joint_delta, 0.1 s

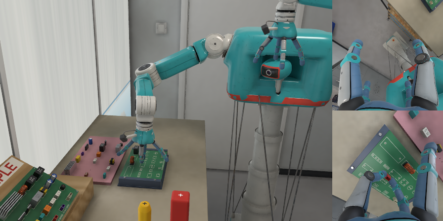R joints 22 64 -26 90 -117 87 13, 419 -502 924, 1 -6 -100, -100 -8 -1, 10, tips 0 -12 123, 91 0 113, 0 12 123, -91 0 112. L joints 118 22 -69 81 -63 98 -2, 349 -56 1304, 0 0 -100, 0 -100 0, 126, tips 0 73 123, 73 0 123, 0 -73 123, -73 0 123. Torso joints 572. Base. Camera 1424 -225 1512, -92 -17 -35, -19 98 2

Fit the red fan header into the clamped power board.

R496478472592438535601490t500501500i502500499m500498499r500500500
